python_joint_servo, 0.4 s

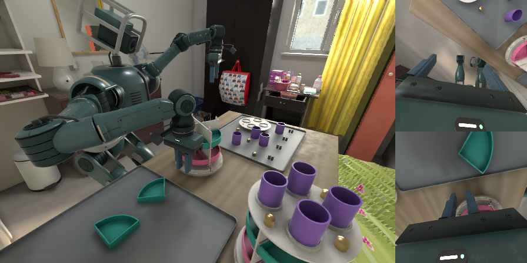R joints 95 72 -84 109 -85 99 -28, 411 -357 887, 0 0 -100, -91 42 0, 22. L joints 137 31 -115 84 -51 97 39, 460 170 1067, 0 0 -100, -12 -99 0, 110. Torso joints 257. Base. Camera 515 -791 1240, -13 88 -46, 99 15 2
right.servo_j([1.658, 1.265, -1.470, 1.901, -1.488, 1.735, -0.492])
right.gripper.move(0.022)
left.servo_j([2.389, 0.543, -2.008, 1.464, -0.898, 1.689, 0.686])
left.gripper.move(0.110)
torso.move(0.257)
base.move(0.000, 0.000, 0.000)

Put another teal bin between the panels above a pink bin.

right.servo_j([1.591, 1.568, -1.465, 2.183, -1.499, 1.676, -0.472])
left.servo_j([2.390, 0.543, -2.008, 1.465, -0.899, 1.688, 0.687])
